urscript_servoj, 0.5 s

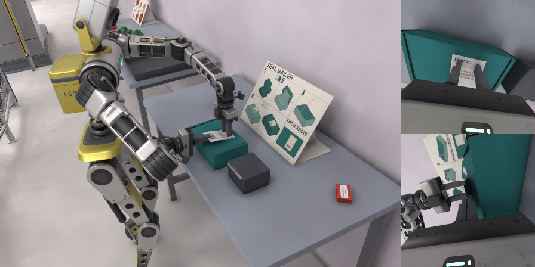R joints 48 41 -116 116 -57 -77 -156, 395 -85 96, 94 31 -11, -10 -3 -99, 0. L joints 84 -4 -106 60 -87 73 -97, 480 -56 92, -1 0 -100, 32 -95 0, 31. Torso joints 466. Base. Camera 294 -1122 830, 6 82 -56, 99 -13 -8
servoj([0.8377, 0.7138, -2.0176, 2.0275, -0.9963, -1.3517, -2.7199]) # right
rq_move(255) # right
servoj([1.4635, -0.0618, -1.8504, 1.0527, -1.5227, 1.2814, -1.6982]) # left
rq_move(184) # left
set_torso([0.466])
set_base([0.000, 0.000, 0.0000])

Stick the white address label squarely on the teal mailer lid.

servoj([0.8399, 0.7156, -2.0163, 2.0324, -0.9930, -1.3513, -2.7233]) # right
servoj([1.4478, -0.0686, -1.8578, 1.0353, -1.5317, 1.2690, -1.7051]) # left
